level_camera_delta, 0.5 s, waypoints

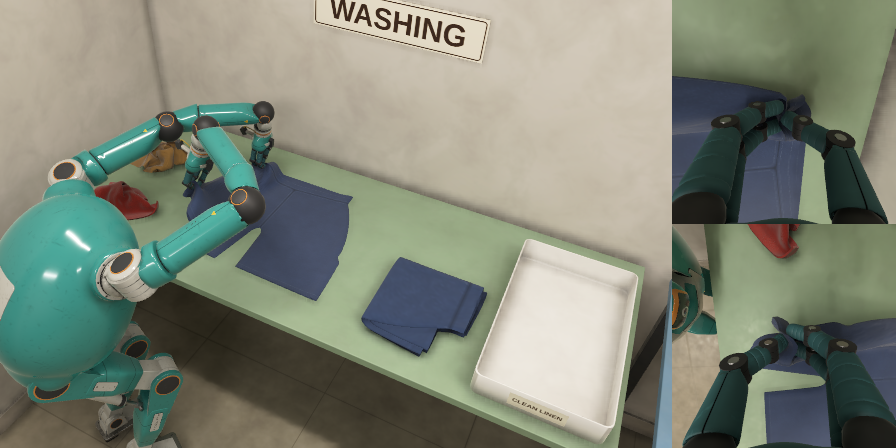R -394 1100 1422, -30 94 15, 45 0 89, 0, tips 0 -3 145, 12 11 147, -12 14 147. L -219 1218 1718, -9 97 21, 46 -15 87, 0, tips 0 5 142, 12 -8 145, -12 -7 145. Base. Camera 1297, 2 66 75, 100 -3 0

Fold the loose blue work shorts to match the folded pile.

R501500499500500500500t500517490i500485493m500485494 L501500500500500500500t500489495i500512495m500512494 B531440499
